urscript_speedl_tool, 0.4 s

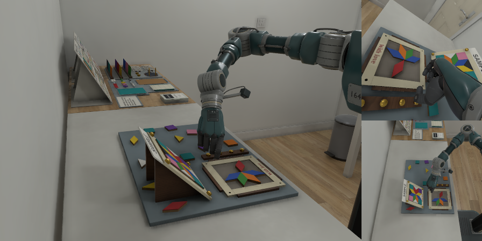R 114 419 791, 2 100 0, -5 0 -100, 19, tips 17 23 107, 17 71 108, 6 44 74, -10 40 66, -21 39 59. Base. Camera 1287, 1 37 93, 100 -2 0

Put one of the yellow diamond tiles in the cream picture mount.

speedl(in_tool([-0.185, -0.084, -0.002, -0.01, -0.01, 0.69]), a=5)
rq_move(203)
set_thumb([0.000, 0.000, 0.000])
set_index([0.000, 0.000, 0.000])
set_middle([0.000, 0.000, 0.000])
set_ring([0.000, 0.000, 0.000])
set_little([0.000, 0.000, 0.000])
set_base([0.000, 0.000, 0.000])
